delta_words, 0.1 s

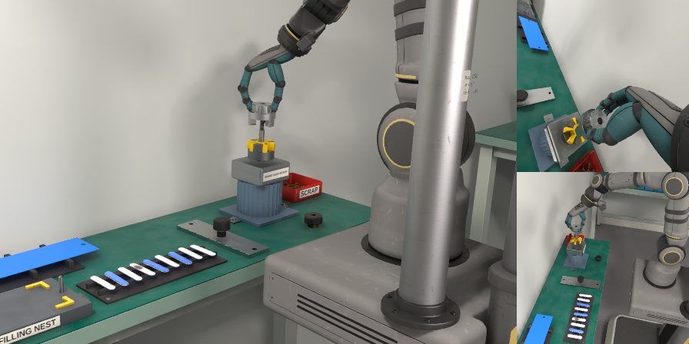R 14 252 1309, 0 100 0, -94 0 33, 31, tips 13 16 104, 20 59 105, 5 60 105. Base. Camera 1264, 1 28 96, 100 -3 0

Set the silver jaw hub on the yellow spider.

R down 7 close 15t502524493i499488497m500487496 B500500500
